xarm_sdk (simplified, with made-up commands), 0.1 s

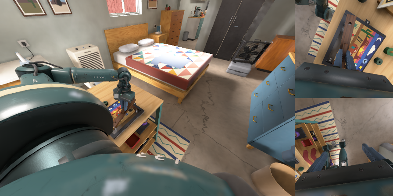R 356 -216 319, 0 0 -100, 0 -100 0, 110. L 303 407 118, -20 0 -98, -25 97 5, 11. Base. Head 39 44. Camera 93 52 572, 56 46 -69, 64 -77 0
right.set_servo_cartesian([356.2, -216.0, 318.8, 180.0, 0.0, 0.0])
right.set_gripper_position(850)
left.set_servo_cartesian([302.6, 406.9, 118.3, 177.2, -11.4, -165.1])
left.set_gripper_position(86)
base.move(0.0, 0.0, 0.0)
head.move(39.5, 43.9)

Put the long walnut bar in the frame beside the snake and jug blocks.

right.set_servo_cartesian([356.1, -216.0, 318.8, 180.0, 0.0, 0.0])
left.set_servo_cartesian([291.9, 387.4, 107.2, 179.9, -13.9, -178.2])
left.set_gripper_position(0)
